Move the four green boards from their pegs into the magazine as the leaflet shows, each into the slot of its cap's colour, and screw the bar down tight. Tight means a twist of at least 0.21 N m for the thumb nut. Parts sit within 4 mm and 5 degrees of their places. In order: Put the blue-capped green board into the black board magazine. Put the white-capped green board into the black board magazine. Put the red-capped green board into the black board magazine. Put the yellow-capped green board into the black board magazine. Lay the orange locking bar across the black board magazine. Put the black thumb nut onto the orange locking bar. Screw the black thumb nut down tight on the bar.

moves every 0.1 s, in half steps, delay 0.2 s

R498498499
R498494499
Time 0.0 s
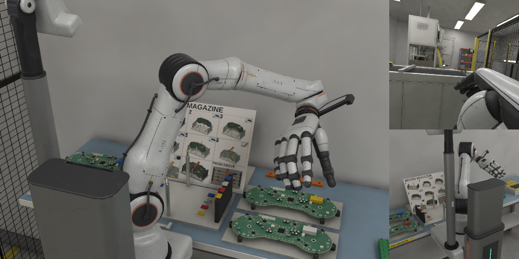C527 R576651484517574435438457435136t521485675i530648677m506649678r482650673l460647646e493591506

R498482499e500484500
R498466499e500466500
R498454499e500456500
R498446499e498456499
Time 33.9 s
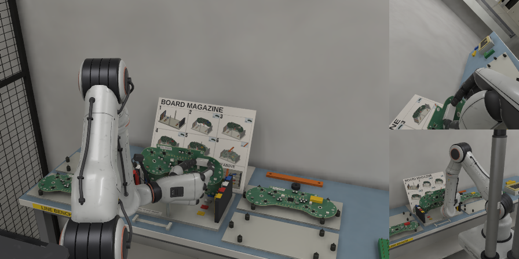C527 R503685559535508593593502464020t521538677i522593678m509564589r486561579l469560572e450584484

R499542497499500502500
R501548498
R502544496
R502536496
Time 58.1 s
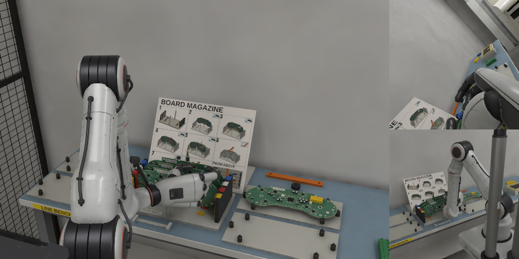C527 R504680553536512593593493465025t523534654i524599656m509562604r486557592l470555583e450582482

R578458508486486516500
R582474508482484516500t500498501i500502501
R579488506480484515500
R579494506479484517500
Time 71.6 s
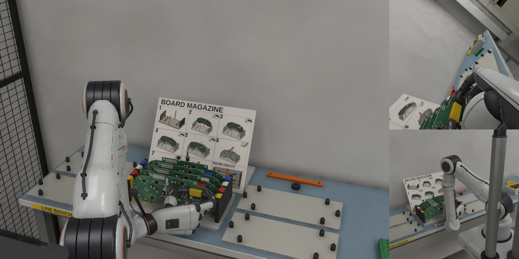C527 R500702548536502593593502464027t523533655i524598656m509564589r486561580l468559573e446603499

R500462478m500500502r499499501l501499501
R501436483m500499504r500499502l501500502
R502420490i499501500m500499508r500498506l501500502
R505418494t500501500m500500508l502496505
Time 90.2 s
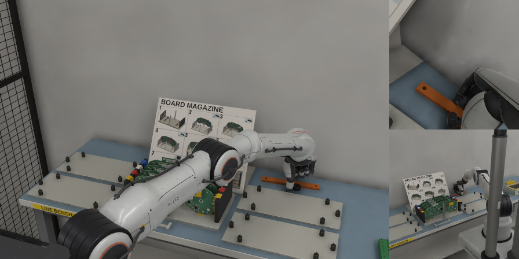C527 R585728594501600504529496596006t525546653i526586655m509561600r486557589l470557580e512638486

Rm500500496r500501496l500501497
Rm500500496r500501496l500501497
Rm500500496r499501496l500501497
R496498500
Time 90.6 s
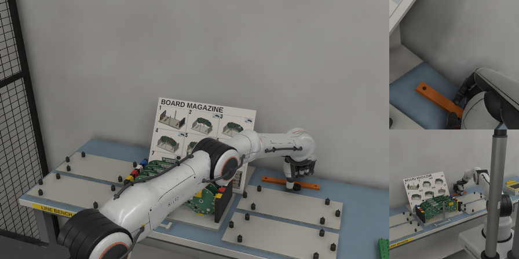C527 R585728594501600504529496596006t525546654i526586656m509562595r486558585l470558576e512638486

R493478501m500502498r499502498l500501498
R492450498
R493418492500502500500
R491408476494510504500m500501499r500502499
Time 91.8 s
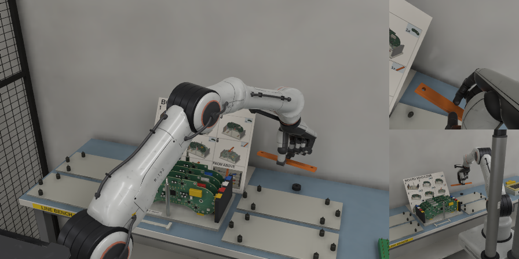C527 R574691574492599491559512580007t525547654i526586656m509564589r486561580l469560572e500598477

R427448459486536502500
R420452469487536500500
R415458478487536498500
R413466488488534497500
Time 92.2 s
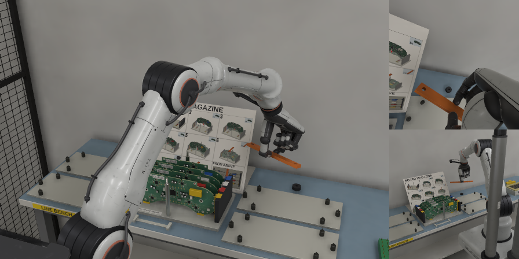C527 R562681566487598487575518563007t525547654i526586656m509564589r486561580l469560572e488583470

R407472491491536496500
R405476495494536495500
R403480499494534493500
R404484501494534493500
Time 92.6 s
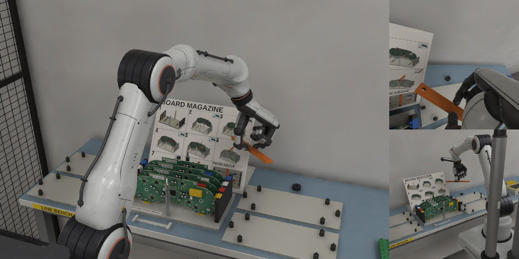C527 R540673562485598487591519536007t525547654i526587656m509564589r486561580l469560572e476575467

R403488503497536492500
R403492505500536491500
R401496504501534489500
R403500505501532489500
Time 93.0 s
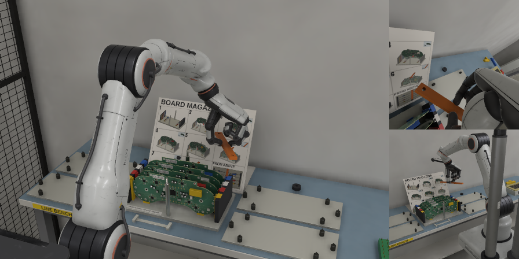C527 R520670563488599490599513510007t525547654i526586656m509564589r486561580l469560572e466572466

R400506506502534487500
R402514507504534486500t502512495
R402520507504534486500
R416532505503528488500
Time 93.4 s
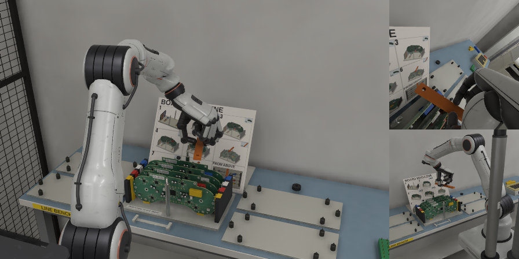C527 R499671564496600495599503486007t525547654i526586656m509564589r486561580l469560572e458573469

R435550502504522491500
R462554500503514495500
R486548498
R501530498
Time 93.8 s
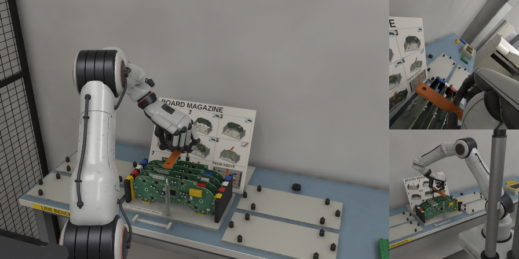C527 R484678566504600498595496468007t525547654i526586656m509564589r486561580l469560572e450577476

R504512497
hold
hold
hold
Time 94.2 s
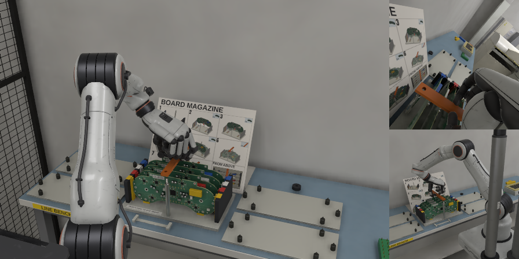C527 R483685566504600498594495466007t525547654i526586656m509564589r486561580l469560572e449580479

hold
R504498497
hold
R503498499
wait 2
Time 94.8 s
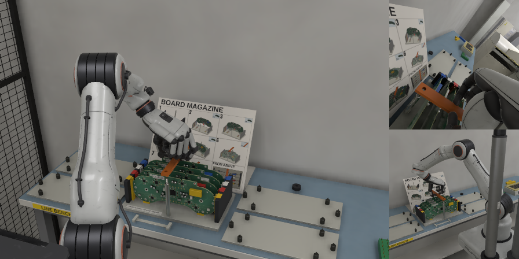C527 R483685566504600498594496466007t525547654i526586656m509564589r486561580l469560572e449580479

R502502496
R504508495503504499500
R504512495
R504512497
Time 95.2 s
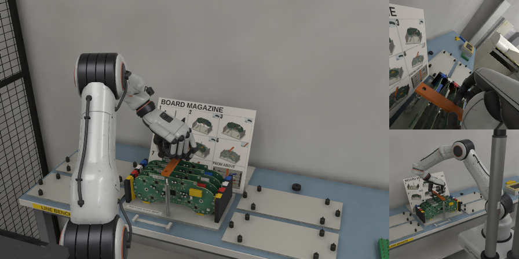C527 R483685566504600498594496466007t525547654i526586656m509564589r486561580l469560572e449580479

R501512498
R501512498t503512495
R502514496
R502516496
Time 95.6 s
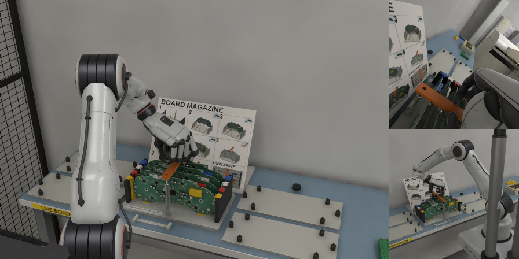C527 R483688566505600499593495464007t525547654i526586656m509564589r486561580l469560572e450581480

R500518496
R499516497
R501508498
hold
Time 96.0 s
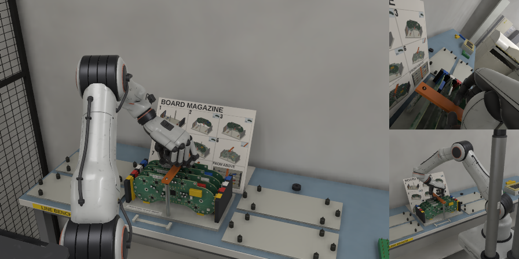C527 R484692566505600499593495465007t526547654i526586656m509564589r486561580l469560572e450582482

hold
hold
Rt501506498i500494498
Rt500499500i500499500
Ri500501500
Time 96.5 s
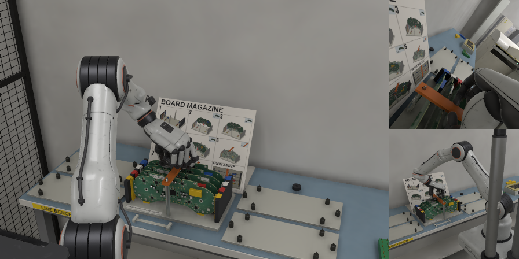C527 R484693566505600499593495464007t526547654i526586656m509564589r486561580l469560572e450582482

Rt500499500i500502500
Rt500498500i500502500
Rt500497500i500502500
Rt500494500i500505499m500498506r500497504l501498504
Rt499495500i499505500m500497510r500498504l500498504
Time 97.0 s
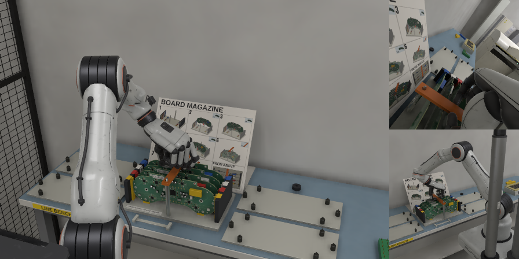C527 R483693566505600499593495464011t525545654i525589657m509564589r486561580l469560572e450582482

Rm500498511r500497509l501497508
Rm500500509r500499506l500499505
Rl500500504
Rm500501503r500500503l501500502
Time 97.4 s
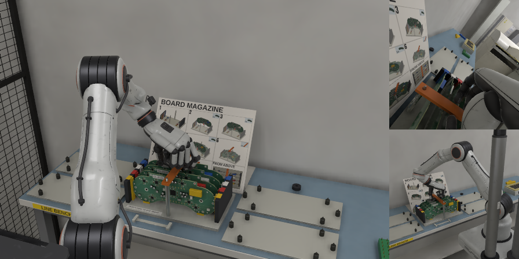C527 R483693566505600499593495464017t525539654i525594657m509561599r486559585l469557577e450582482

R501490498r500500503l501500502
R501476498m500500501r500500503l501500502
R501462498r500500502l500500502
R502452496r500499502l500499502
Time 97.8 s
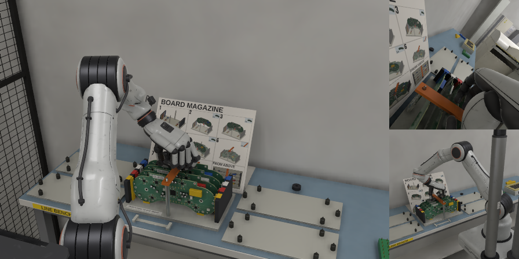C527 R483693566505600499593495464019t524538654i524594657m509562605r486558591l469556582e450582482

R502452496
R501462498l501499501
R501476498l501500500
hold
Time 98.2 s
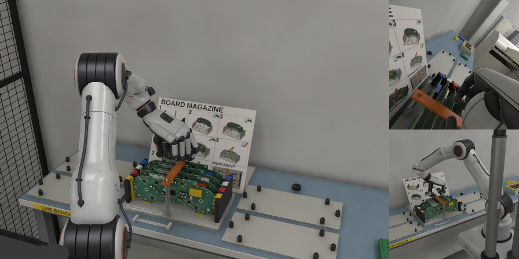C527 R483684566504600500593496465018t524538654i524595657m509562605r486557594l469556584e450579479

hold
hold
Rt500499502i499502503
Rt500492510i497513513
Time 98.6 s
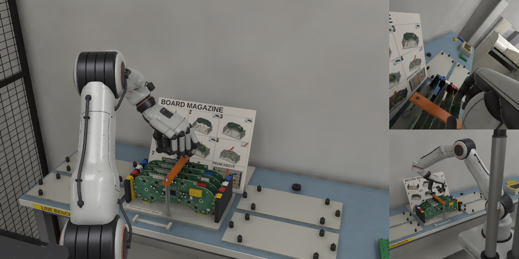C527 R483681566505600499593496464018t524538654i524595657m509562605r486557594l470555585e450579478

Rt499474521i496532521
Rt498457519i498543515
Rt500463509i501534503
Rt499477499i502515498
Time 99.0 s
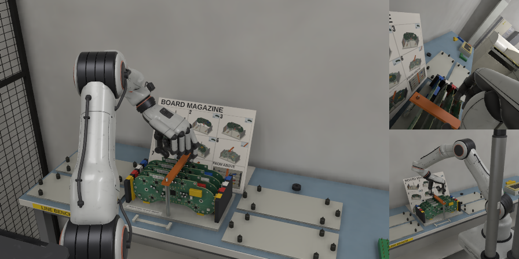C527 R483681566505600499593495464052t524519673i520622677m509562605r486557594l470555585e450579478

Rt499489497i501506498
Rt498494498
hold
hold
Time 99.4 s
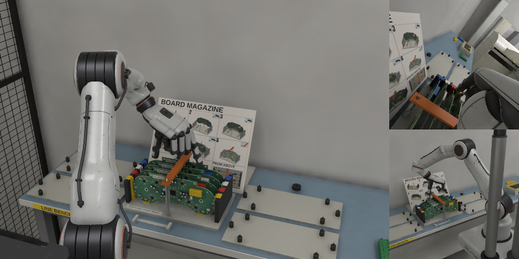C527 R483681566505600499593495464096t522486676i522645677m509562605r486557594l470555585e450579478

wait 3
R521494503499496502500t500508502i500498501
R543492512500490504500t500514502i500492501
R567488516498482508500t500516501i500489500
R584486520498476508500t500511500i500489500
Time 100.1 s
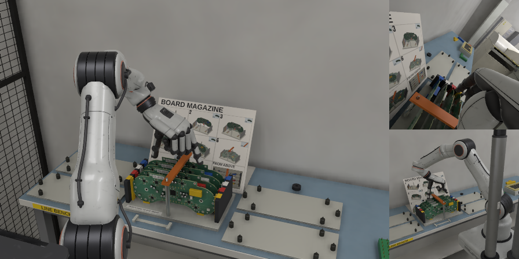C527 R484681566504600499593496465097t521485675i522645677m509562605r486557594l470555585e450579478

R596486521498474508500t500510500i500490500
R602490522498472508500t500512500i500488500
R604494523499472506500t500511500i500489500
R606498524500472504500t500510500i500489500
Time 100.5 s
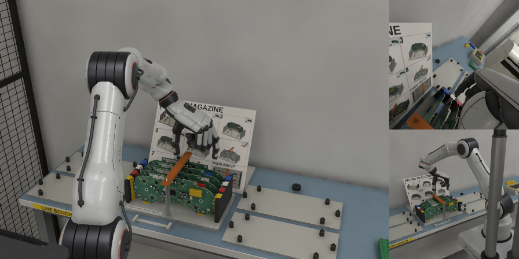C527 R501679571498600497598501481070t522504677i522629678m509562605r486557594l470555585e457579478

R605502521502470505500t500509500i500489500
R603504520502470505500t500509500i500489500
R604506518503470504500t500509500i500488500
R602510517505470503500t500509500i500490500
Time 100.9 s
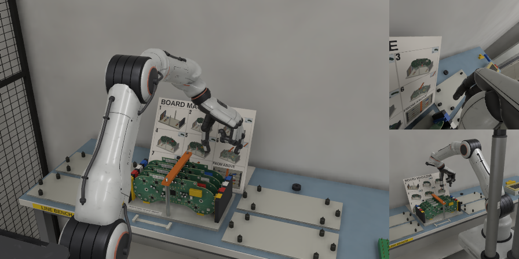C527 R524679576494600494600507503048t522518677i522614678m509562605r486557594l470555585e467582479

R605514516506470501500t500509500
R603516516507470499500t500501499i500496499
R601520515507470499500t500508498i500489498m500500497r500501497l500500498
R602524513508470497500t499500500i499500500m500500501r500501500l501500500
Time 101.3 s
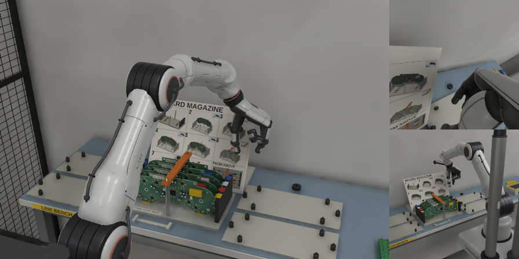C527 R546681580492599493596510525030t522530677i522601678m509562605r486557594l470555585e479587481

R599530511509470495500t500506499i500496499m500500499r500500499l500500499
R595536510510470494500t500500501i499504501m500500502r500499502l500500501
R593546509512472494500
R585552507512476493500t500498501r500500501
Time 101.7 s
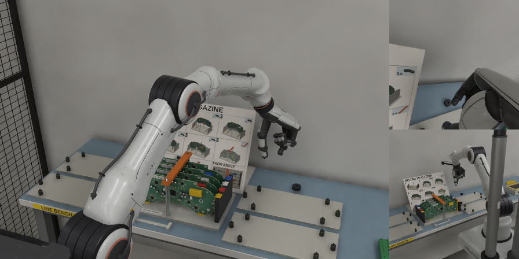C527 R568687584494600494588509547024t521534676i522597677m509562604r486558593l470556584e490597483

R565562504510482494500i500501500
R541566502507488494500
R515558501506494496500
R500540500
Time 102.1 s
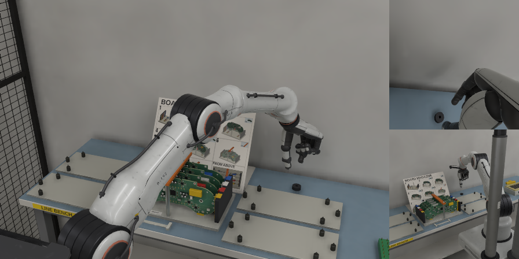C527 R586698585498600498578503563026t521534677i521599678m509561605r486557594l470556584e501609484

R496520500
hold
hold
R496498498
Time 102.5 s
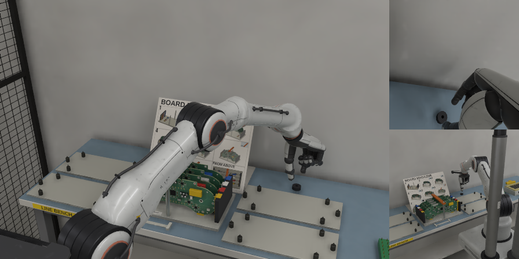C527 R588708586499600500576501565026t521533677i522599678m509561605r486557594l470556584e504613484

hold
R498502499
R499516497
R499532497500502500500
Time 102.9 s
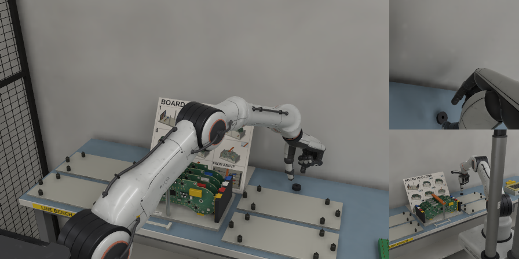C527 R588708586500600500576500565026t521533677i522599678m509561605r486557594l470556584e503613484

R499538497
R501538498
R499532497499500497500
R499524497
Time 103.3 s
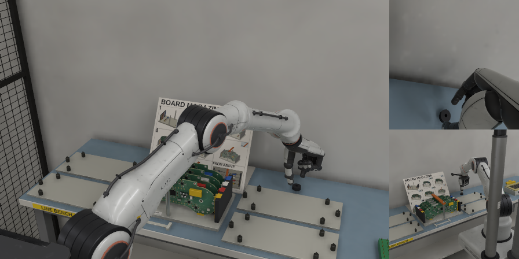C527 R588713586499600500576500564026t521533677i522599678m509561605r486557594l470556584e504616485

R498518499
R499516497
R498508499
hold
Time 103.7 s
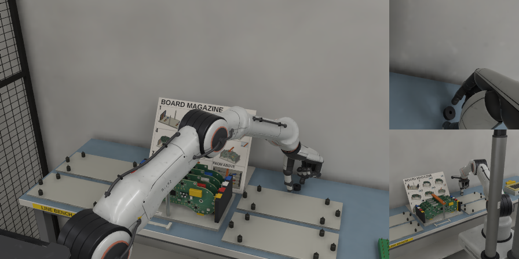C527 R589720586500600499576500564026t521533677i522599678m509561605r486557594l470556584e505619486

hold
Rt499498500
Rt500502500i500497500
Rt500504500i500495500
Ri500494500
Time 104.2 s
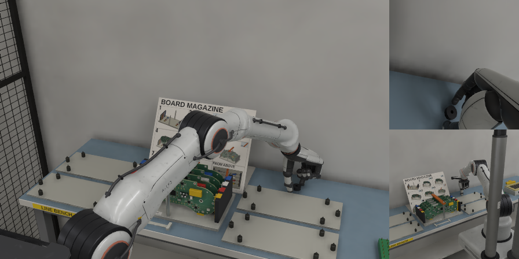C527 R589721586500600500576500564024t522535676i522599678m509561605r486557594l470556584e505619486

Rt500504500i500494500
Rt499504500i500494500
Ri500494500
Rt499504500i500493499
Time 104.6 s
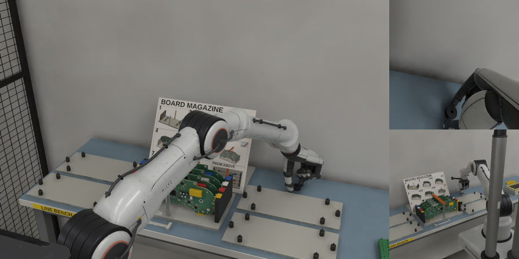C527 R589722586501600500576500564016t522540676i522593679m509561605r486557594l470556584e505619486

Rt500500501i500497499
Rt501504499i501494498m500500499r500500499
Rt501509497i501490497m500500496r500500496l501501497
Rt502513496i502487497m500499495l501501496
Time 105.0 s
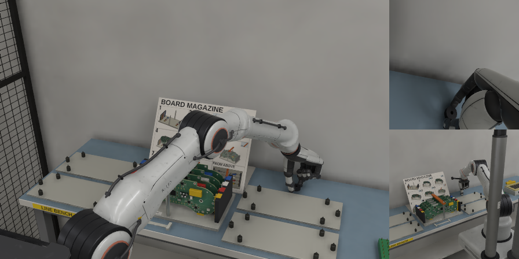C527 R589721586501600500576500564013t521541677i522589678m509561605r486557594l470556584e505619486

Rm500500495r500500496
Rt501513497m500500495r500500496l501501496
Rm500500496r500500496
Rm500500496r500501496l500501497
